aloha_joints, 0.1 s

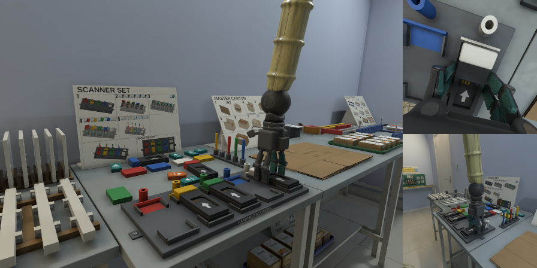R joints 138 10 -8 129 -15 -8 9, 547 -324 33, 0 0 -100, -12 -99 0, 69. Torso joints 634. Base. Camera 187 332 297, 71 -68 -19, -69 -72 2
[2.401, 0.179, -0.135, 2.243, -0.267, -0.147, 0.159, 0.61, 0.634, 0.000, 0.000, 0.000]

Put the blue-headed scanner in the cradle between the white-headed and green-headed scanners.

[2.416, 0.178, -0.135, 2.248, -0.266, -0.156, 0.159, 0.61, 0.634, 0.000, 0.000, 0.000]
